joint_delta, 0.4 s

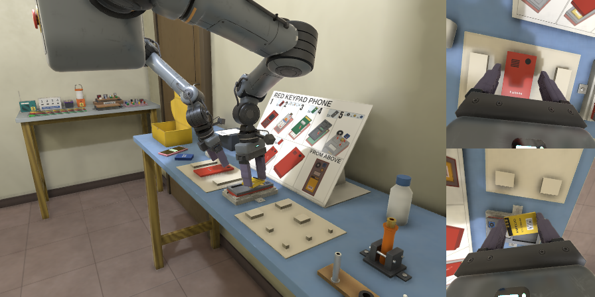R joints 70 7 -105 80 -78 -23 58, 423 -45 1005, 6 -17 -98, -95 -31 0, 64. L joints 65 49 -112 104 -30 -42 -54, 454 239 977, 42 -1 -91, -1 -100 1, 79. Torso joints 671. Base. Camera -99 -756 1382, 47 83 -30, 86 -50 -2

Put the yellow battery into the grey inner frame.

R518435451452522569658494 L501501500501499500500500 B500500500
